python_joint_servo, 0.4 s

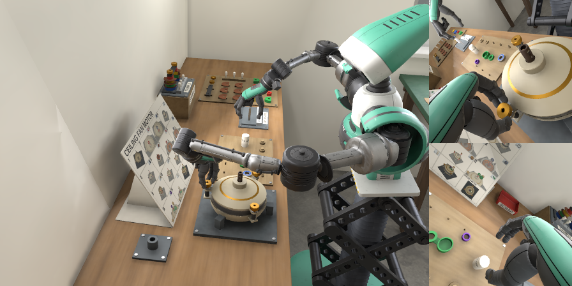R joints 103 76 -89 135 63 -74 62, 448 -215 151, 0 1 -100, 100 1 0, 56, tips 15 11 124, 24 82 125, 7 82 126, -10 40 66, -21 39 60. L joints 95 33 -86 54 123 -94 -95, 567 183 106, 0 1 -100, 45 90 1, 23, tips 15 -27 124, 24 -64 126, 6 -64 126, -10 -40 66, -22 -39 60. Torso joints 232. Base. Camera 455 1283 926, 7 -85 -52, -99 -10 3
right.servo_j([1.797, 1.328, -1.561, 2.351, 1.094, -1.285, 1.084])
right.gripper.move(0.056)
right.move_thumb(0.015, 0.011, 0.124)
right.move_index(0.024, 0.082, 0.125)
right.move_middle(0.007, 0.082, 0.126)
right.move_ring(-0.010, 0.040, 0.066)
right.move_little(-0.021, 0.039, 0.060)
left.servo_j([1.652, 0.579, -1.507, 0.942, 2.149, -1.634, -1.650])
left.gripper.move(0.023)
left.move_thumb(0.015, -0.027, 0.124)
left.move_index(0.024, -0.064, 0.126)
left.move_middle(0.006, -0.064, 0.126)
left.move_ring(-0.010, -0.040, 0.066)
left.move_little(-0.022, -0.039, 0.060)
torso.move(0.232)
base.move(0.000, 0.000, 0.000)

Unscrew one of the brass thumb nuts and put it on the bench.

right.servo_j([1.793, 1.329, -1.564, 2.351, 1.090, -1.282, 1.084])
right.move_ring(-0.010, 0.041, 0.066)
left.servo_j([1.680, 0.853, -1.576, 1.365, 2.083, -1.163, -1.011])
left.gripper.move(0.005)
left.move_thumb(0.017, -0.044, 0.119)
left.move_index(0.022, -0.054, 0.123)
left.move_middle(0.006, -0.057, 0.123)
left.move_ring(-0.010, -0.040, 0.063)
left.move_little(-0.021, -0.039, 0.057)
torso.move(0.233)
